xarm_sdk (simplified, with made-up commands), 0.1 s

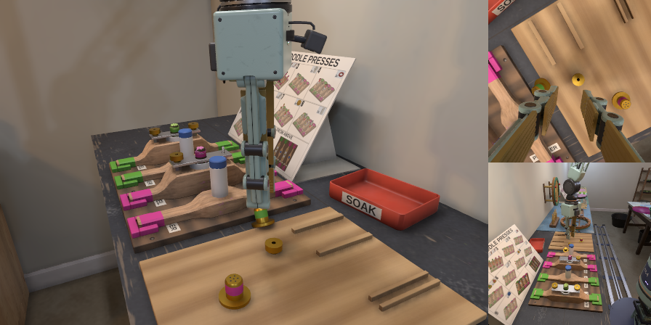R 615 -275 102, 1 -1 -100, -61 -80 0, 41. Camera 398 -697 329, 38 85 -37, 90 -42 -3
arm.set_servo_cartesian([615.3, -275.1, 102.3, 179.9, -0.6, -37.2])
arm.set_gripper_position(198)

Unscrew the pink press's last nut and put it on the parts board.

arm.set_servo_cartesian([607.2, -246.4, 123.3, 180.1, 0.1, -54.7])
